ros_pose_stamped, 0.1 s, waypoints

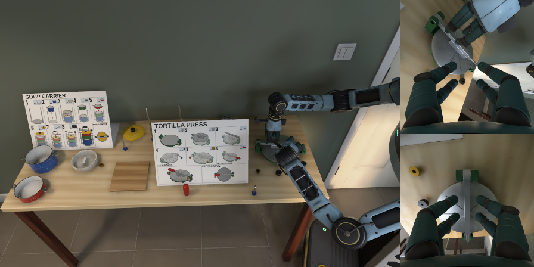R 556 -141 98, -1 0 -100, 26 -96 0, 30, tips 19 -23 131, 19 23 131, -19 23 131, -19 -23 131. L 478 -42 155, -1 -78 -62, -48 -54 69, 35, tips 19 26 131, 19 -26 131, -19 -26 131, -19 26 131. Base. Camera 533 838 1080, 26 -65 -71, -94 -33 -4
right_pose: {position: {x: 0.5565, y: -0.1407, z: 0.0981}, orientation: {x: -0.991, y: -0.134, z: 0.004, w: 0.001}}
right_gripper: {position: 0.0299}
right_thumb: {thumb_x: 0.0188, thumb_y: -0.0231, thumb_z: 0.1310}
right_index: {index_x: 0.0186, index_y: 0.0230, index_z: 0.1307}
right_middle: {middle_x: -0.0186, middle_y: 0.0232, middle_z: 0.1311}
right_ring: {ring_x: -0.0186, ring_y: -0.0229, ring_z: 0.1310}
left_pose: {position: {x: 0.4775, y: -0.0421, z: 0.1552}, orientation: {x: 0.871, y: -0.228, z: 0.102, w: 0.423}}
left_gripper: {position: 0.0349}
left_thumb: {thumb_x: 0.0189, thumb_y: 0.0256, thumb_z: 0.1308}
left_index: {index_x: 0.0186, index_y: -0.0255, index_z: 0.1308}
left_middle: {middle_x: -0.0186, middle_y: -0.0261, middle_z: 0.1310}
left_ring: {ring_x: -0.0186, ring_y: 0.0257, ring_z: 0.1310}
base: {forward: 0.0000, left: 0.0000, turn_left: 0.000}

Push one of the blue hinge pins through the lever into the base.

right_pose: {position: {x: 0.5569, y: -0.1406, z: 0.1057}, orientation: {x: -0.991, y: -0.134, z: 0.006, w: 0.001}}
right_gripper: {position: 0.0301}
right_thumb: {thumb_x: 0.0188, thumb_y: -0.0232, thumb_z: 0.1311}
right_index: {index_x: 0.0186, index_y: 0.0231, index_z: 0.1306}
right_middle: {middle_x: -0.0186, middle_y: 0.0233, middle_z: 0.1311}
right_ring: {ring_x: -0.0186, ring_y: -0.0227, ring_z: 0.1310}
left_pose: {position: {x: 0.4782, y: -0.0414, z: 0.1557}, orientation: {x: 0.871, y: -0.228, z: 0.102, w: 0.423}}
left_gripper: {position: 0.0351}
left_thumb: {thumb_x: 0.0189, thumb_y: 0.0260, thumb_z: 0.1303}
left_index: {index_x: 0.0186, index_y: -0.0259, index_z: 0.1310}
left_middle: {middle_x: -0.0186, middle_y: -0.0264, middle_z: 0.1301}
left_ring: {ring_x: -0.0186, ring_y: 0.0260, ring_z: 0.1309}
base: {forward: 0.0000, left: 0.0002, turn_left: 0.001}
